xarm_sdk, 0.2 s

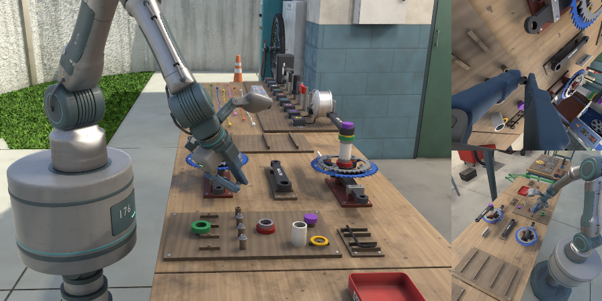R 517 -92 89, 30 48 -83, 44 70 56, 13. Base. Camera 756 -1114 513, -25 92 -32, 97 26 0
arm.set_servo_cartesian([517.0, -91.6, 88.5, 145.7, 0.1, 148.1])
arm.set_gripper_position(125)
base.move(0.0, 0.0, 0.0)

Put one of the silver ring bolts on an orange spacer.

arm.set_servo_cartesian([504.9, -46.1, 89.4, 144.8, -0.1, 150.4])
arm.set_gripper_position(82)
base.move(0.0, 0.1, 0.0)
